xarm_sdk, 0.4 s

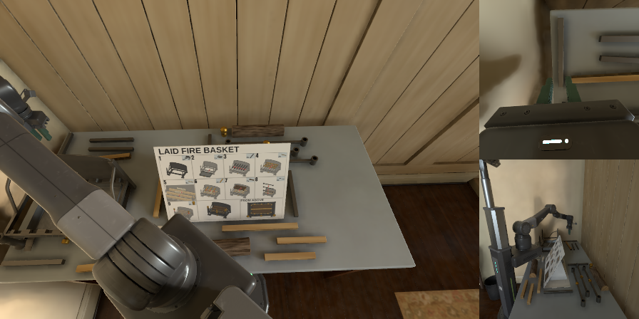R 829 -12 126, 7 8 -99, -70 -71 -11, 24. Base. Camera -122 -55 810, 34 -43 -83, -78 -62 0
arm.set_servo_cartesian([828.7, -12.0, 125.9, -173.9, 0.4, -44.6])
arm.set_gripper_position(184)
base.move(0.0, 0.0, 0.0)

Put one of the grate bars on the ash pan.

arm.set_servo_cartesian([843.8, -28.3, 101.9, -173.2, -0.2, -49.8])
base.move(-0.1, 0.1, 0.0)
